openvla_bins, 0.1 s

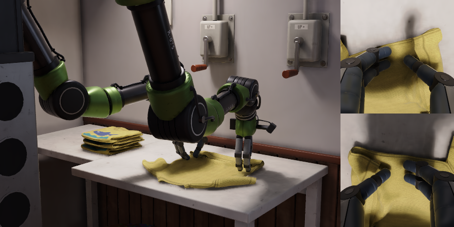R 216 146 1432, 1 98 18, -35 17 -92, 20, tips 0 -19 145, 12 18 146, -12 18 146. L 63 125 1555, 1 98 18, 87 -9 49, 19, tips 0 19 145, 12 -17 147, -12 -18 147. Base. Camera 431, -1 -98 -18

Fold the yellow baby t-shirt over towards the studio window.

129 128 129 128 128 128 50 128 128 128 128 128 128 128 128 128 129 129 128 128 128 128 50 128 128 128 128 128 128 128 128 128 128 128 128
